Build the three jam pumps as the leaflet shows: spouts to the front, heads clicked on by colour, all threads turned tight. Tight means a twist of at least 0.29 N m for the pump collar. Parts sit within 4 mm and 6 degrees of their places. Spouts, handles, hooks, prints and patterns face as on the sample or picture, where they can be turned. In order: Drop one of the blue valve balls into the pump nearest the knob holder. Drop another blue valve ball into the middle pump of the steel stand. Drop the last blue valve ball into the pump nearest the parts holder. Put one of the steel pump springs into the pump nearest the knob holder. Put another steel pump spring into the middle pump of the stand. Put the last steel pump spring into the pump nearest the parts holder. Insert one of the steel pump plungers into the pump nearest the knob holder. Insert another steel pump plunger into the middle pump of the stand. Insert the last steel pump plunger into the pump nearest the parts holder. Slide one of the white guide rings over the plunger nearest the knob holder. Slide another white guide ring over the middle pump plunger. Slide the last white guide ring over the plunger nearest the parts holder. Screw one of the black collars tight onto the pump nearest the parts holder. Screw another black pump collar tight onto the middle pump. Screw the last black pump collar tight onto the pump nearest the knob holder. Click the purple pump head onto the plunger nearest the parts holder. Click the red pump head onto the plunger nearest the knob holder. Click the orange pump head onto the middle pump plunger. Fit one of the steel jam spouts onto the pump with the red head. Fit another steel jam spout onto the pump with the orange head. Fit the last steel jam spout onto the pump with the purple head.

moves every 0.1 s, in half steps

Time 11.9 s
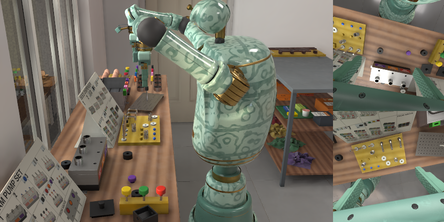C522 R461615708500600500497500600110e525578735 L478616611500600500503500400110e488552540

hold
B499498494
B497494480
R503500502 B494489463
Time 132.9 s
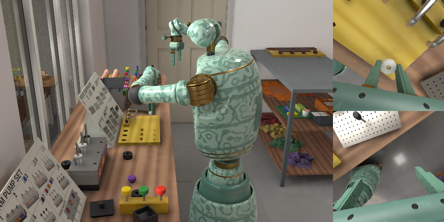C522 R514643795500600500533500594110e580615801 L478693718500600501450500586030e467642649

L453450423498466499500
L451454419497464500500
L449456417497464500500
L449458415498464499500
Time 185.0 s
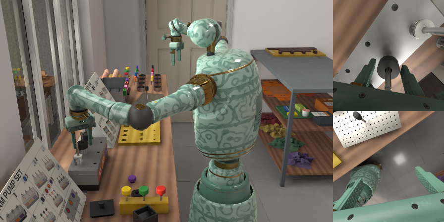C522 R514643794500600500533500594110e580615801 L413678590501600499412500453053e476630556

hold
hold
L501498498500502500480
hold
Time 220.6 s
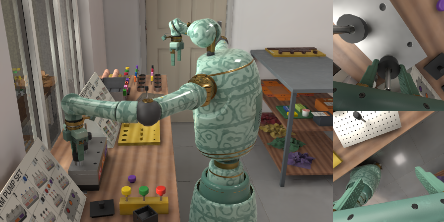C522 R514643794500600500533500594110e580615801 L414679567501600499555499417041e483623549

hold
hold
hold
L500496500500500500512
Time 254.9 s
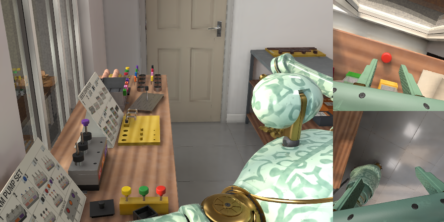C522 R605643573500600500576500565110e665615546 L378686403488599498492501600047e453624383

L500524500
hold
hold
hold
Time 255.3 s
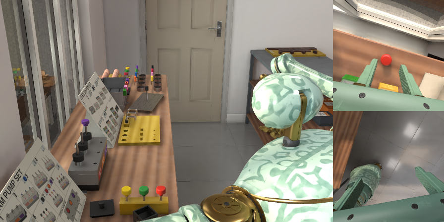C522 R605643573500600500576500565110e665615546 L378689403487599498491501600047e453625383

L503510500
L504522498501500498500
L505538496500500497500
L508552496500500497500
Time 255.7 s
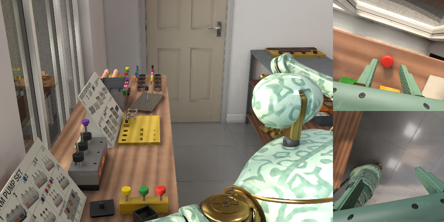C522 R605643573500600500576500565110e665615546 L379696403489599498491501600047e453627384

L507552498
L504546498501500498500
L503536500
L501524498
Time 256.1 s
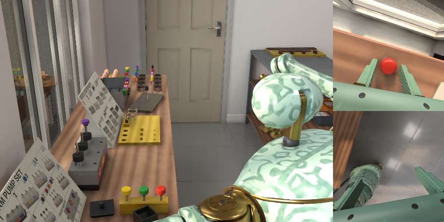C522 R605643573500600500576500565110e665615546 L379705402490599498491501600047e453632386

L500512500
L500502500
hold
L501498498500500500460
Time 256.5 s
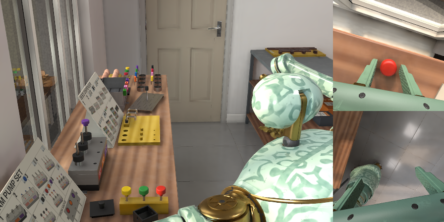C522 R605643573500600500576500565110e665615546 L379706402490599498491501600047e453632386

L501498498500500500460
L500498500500500500460
L500500500500500500490
L500500500500500500490
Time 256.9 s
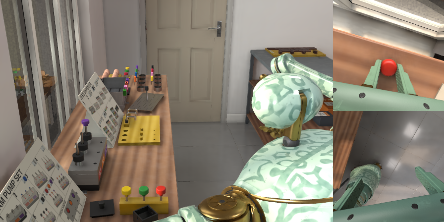C522 R605643573500600500576500565110e665615546 L379706403490599498491501600031e453632386

L501498498500500500490
hold
hold
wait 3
L500482500
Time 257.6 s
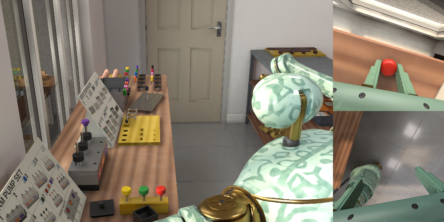C522 R605643573500600500576500565110e665615546 L379706402490599498491501600031e453632386

L500460500
L503432502
L505410504
L507398508
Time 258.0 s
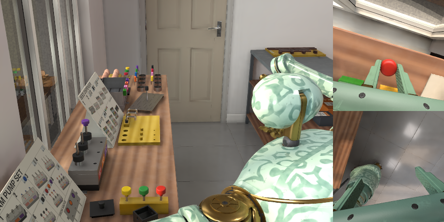C522 R605643573500600500576499565110e665615546 L380692403490599498491501600031e453626382

L512394511
L515396516
L520396520e506458492
L527400527e504458495
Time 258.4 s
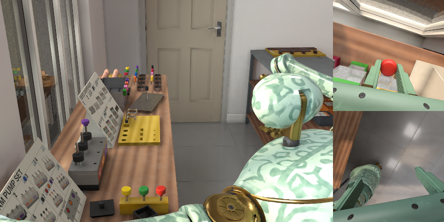C522 R605643573500600500576499565110e665615546 L382672406489599498491501600031e455617379

L532402534e506460502
L539408541
L546416549
L553426557
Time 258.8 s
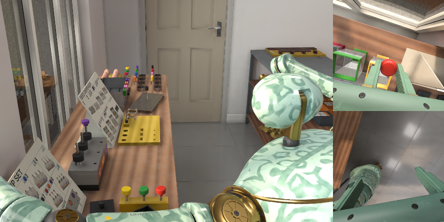C522 R605643573500600500576499565110e665615546 L391649416489599498491501600031e456610378

L559436564
L565450571
L570466574
L572484578
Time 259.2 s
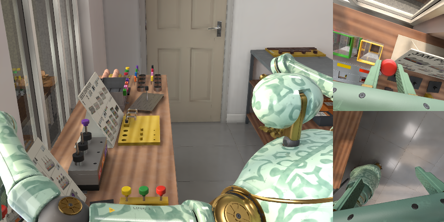C522 R605643573500600500576499565110e665615546 L404638431489599498491501600031e457605380

L572504578
L568526576
L561540568
L546540549
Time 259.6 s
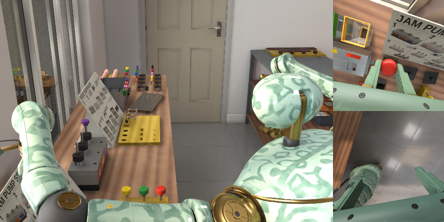C522 R605643573500600500576499565110e665615546 L419642446489599498491501600031e455606385

L529532529
L513518512
hold
hold
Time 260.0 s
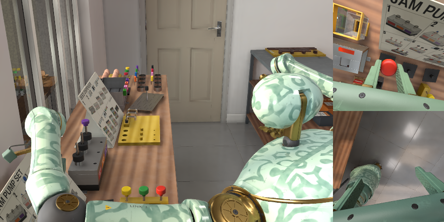C522 R605643573500600500576500565110e665615546 L422646450490599498491501600031e454607386

hold
hold
B501498501
B503494503
B505491505
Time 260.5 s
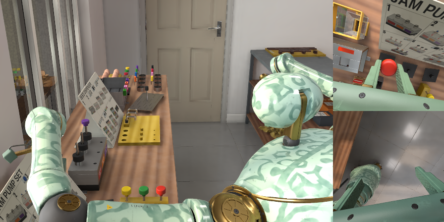C522 R605643573500600500575499566110e665615547 L423646450490599499491501600031e455608386

B507489506
B508487508
B509484509
B511482510
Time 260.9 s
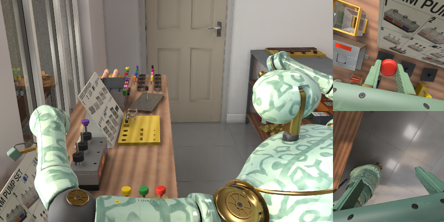C522 R603643582500600500574499568110e665615555 L425646454490599498488501599031e458608390

B513479512
B514476514
B515474515
B517472516
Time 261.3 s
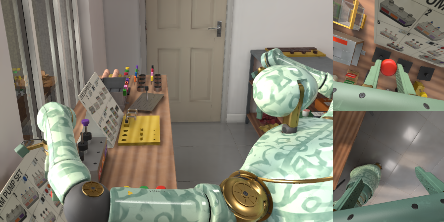C522 R600643594500600500571499571110e663615570 L427646458490599498484501599031e463608396

B518470517
B520468518
B521465519
B522463521
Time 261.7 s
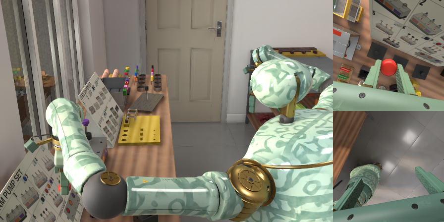C522 R596643609500600500567499574110e660615590 L430646465490599497479501598031e470608405

B523462522
B524461522
B525459523
B526458524
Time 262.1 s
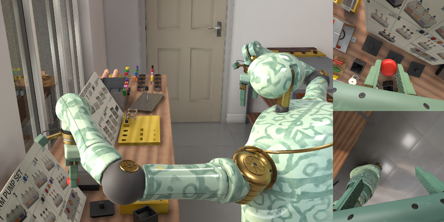C522 R588643631500600500561499579110e654615614 L434646474490599496471501596031e478608416

B526456525
B527455526
B528455526
B529453526
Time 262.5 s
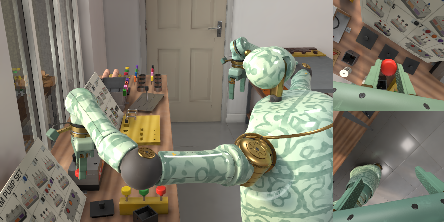C522 R579643653500600500554499584110e646615641 L438646484491599496464501593031e486608430

B529453527
B529453527
B529452527
B530452528
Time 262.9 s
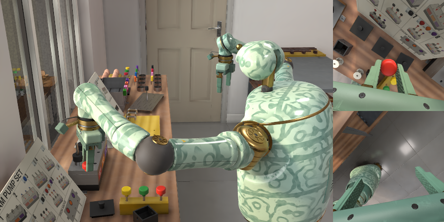C522 R567643675500600500547499588110e634615669 L441646495491599495456501590031e493608445

B530452528
B529452527
B529452527
B529452527
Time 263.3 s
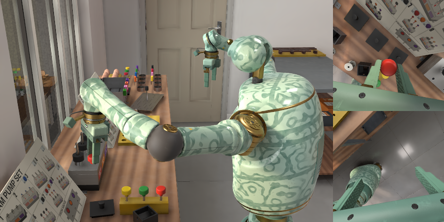C522 R553643697500600500539500592110e620615696 L442646507491599494448501586031e499608461

B529453527
L500500500 B529454526
B528455526
B527455525
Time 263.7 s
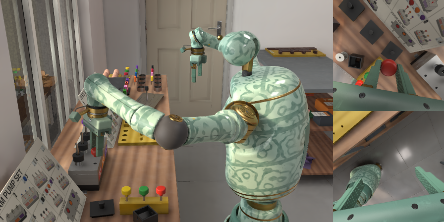C522 R537643716500600500532500595110e605615721 L443646517492599493442501581031e503608476

B526456525
B525458524
B525459523
B524461522
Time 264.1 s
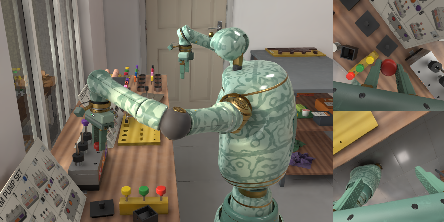C522 R522643732500600500525500597110e589615742 L443646527493599493436501577031e506608491

B523463521
B522464520
B520466520
B519468519
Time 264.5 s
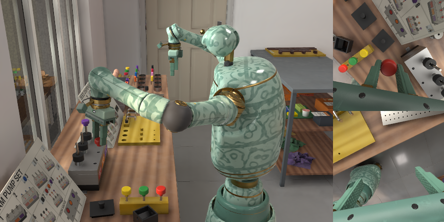C522 R509643745500600500518500598110e575615760 L442646536493599492431501572031e507608504

B518470517
B517473515
B515475514
B513477513
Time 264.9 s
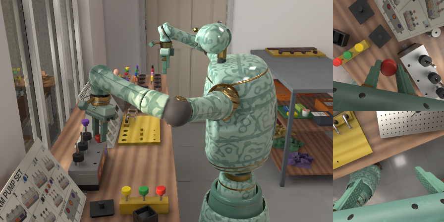C522 R499643753500600500514500599110e563615772 L441646541493599492428501570031e508608513

B512480512
B511482510
B509484508
B508487507
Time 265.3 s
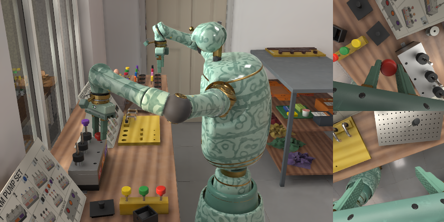C522 R491643760500600500511500599110e554615780 L440646546494599492426501567031e508608520

B506490506
B504493504
B503496503
hold
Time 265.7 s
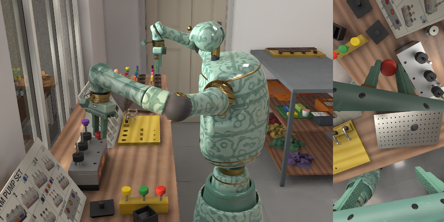C522 R488643761500600500510500600110e551615784 L440646547494599492425501566031e508607522

B500499500
B500499500
B501498501
B502497502
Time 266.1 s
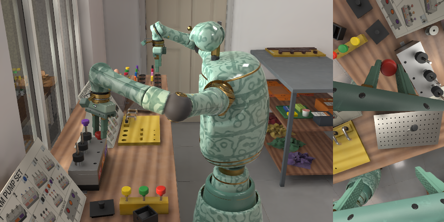C522 R488643762500600500509499600110e550615784 L440646547494599492425501566031e508607523

B502496502
B502496502
B503495503
B503495503
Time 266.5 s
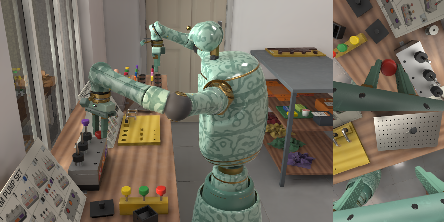C522 R486643763500600501509499600110e548615786 L440646548494599492424501565031e508608524

B503494503
B504493504
B505493504
B505493504
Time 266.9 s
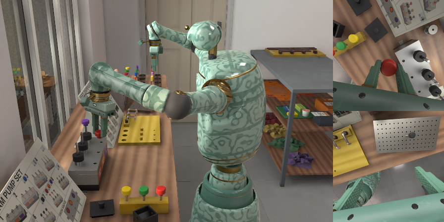C522 R483643765500600500508500600110e545615788 L440646550494599492424501564031e508608526

B505492505
B505491505
B505491505
B505491505
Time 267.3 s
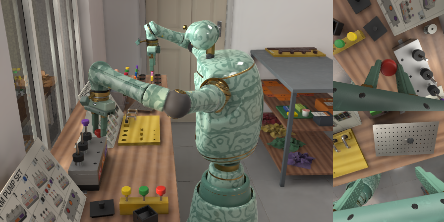C522 R479643768500600500506500600110e541615792 L439646552494599492423501563031e508608529

B505491505
B505491505
B505491505
B505491505
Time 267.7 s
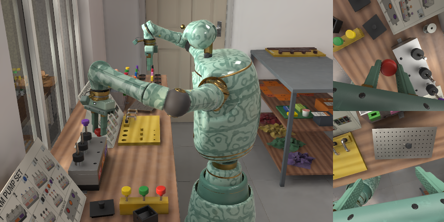C522 R475643771500600500504500600110e537615796 L439646554494599491422501562031e508608532

B505491505
B505491505
B505492505
B505492504
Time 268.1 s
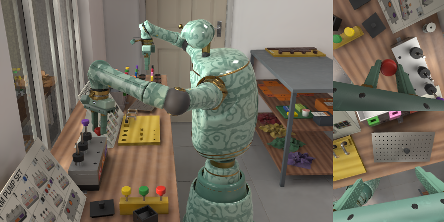C522 R472643773500600500503500600110e533615799 L438646556494599491421501561031e508608535

B505492504
B504493504
B504494504
B504494503
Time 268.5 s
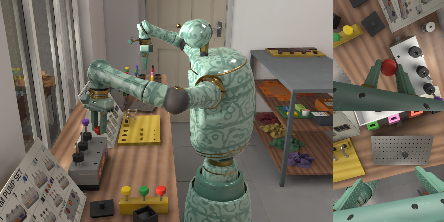C522 R469643775500600500502500600110e529615802 L438646557494599491420501560031e507608538

B503494503
B502495503
B502496503
B502497502
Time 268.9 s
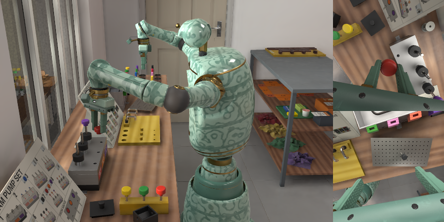C522 R467643776500600500501500600110e527615804 L438646558494599491419501559031e507607540

B502498501
B501498501
hold
hold
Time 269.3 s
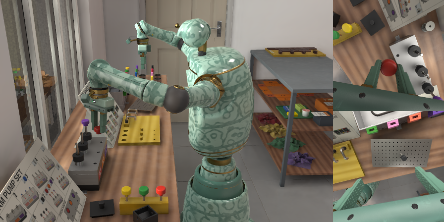C522 R466643777500600500501500600110e526615804 L438646559495599491419501559031e507608540

hold
hold
hold
hold
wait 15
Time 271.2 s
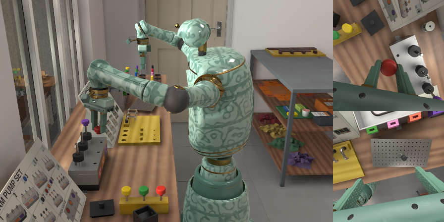C522 R466643777500600500501500600110e526615804 L438646559494599491419501559031e507608540

L489500504
L473504510
L451508519
L431510526
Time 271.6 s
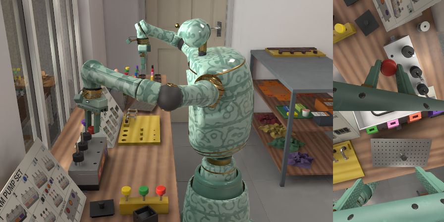C522 R466643777500600501501499600110e526615804 L432647561495599491419501559031e502607544

L423510530
L425510527
L444508521
L465504514
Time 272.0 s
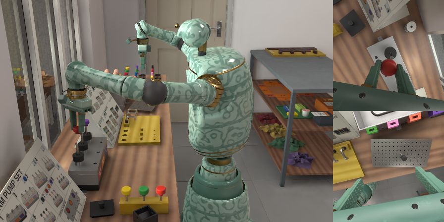C522 R466643777500600501501499600110e526615804 L415650567495599491419501559031e488606555

L484500505
hold
hold
hold
hold
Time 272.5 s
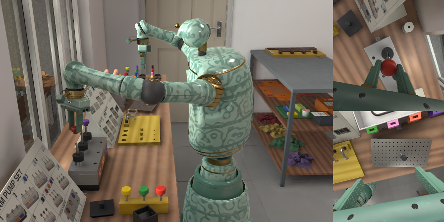C522 R466643777500600500501500600110e526615804 L414650567494599491419501559031e487606556

L503508500
L500520500
L498534499
L498542499
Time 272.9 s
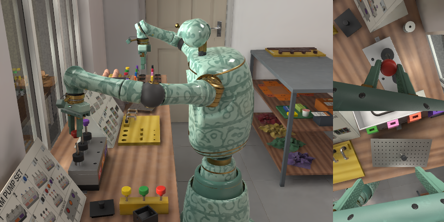C522 R466643777500600500501500600110e526615804 L414655567495599491419501559031e487609556

L500536500
L500522500500504500500
L503512500500516500500
L501506498500528500500
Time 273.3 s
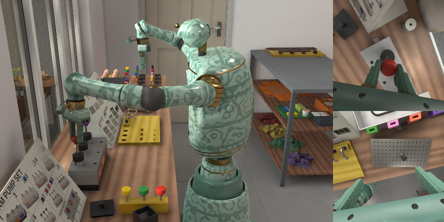C522 R466643777500600500501500600110e526615804 L414661567494599492425501566031e487612555

L500504500500534500500
L502506501500536500500
L502510501500536500500
L503514500500534500500
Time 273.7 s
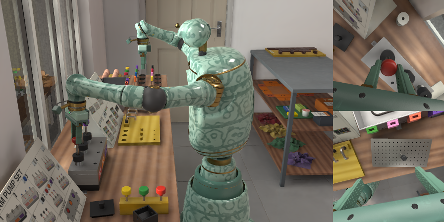C522 R466643777500600500501500600110e526615804 L414661567492599493442501582031e488612554

L501522498500522500500
L501530498
L501536498
L501542498
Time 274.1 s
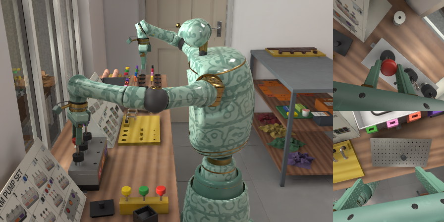C522 R467643777500600500501500600110e526615804 L414662567490599494451500587031e489613552

L501542498
L500534497
L501520498
L501508498
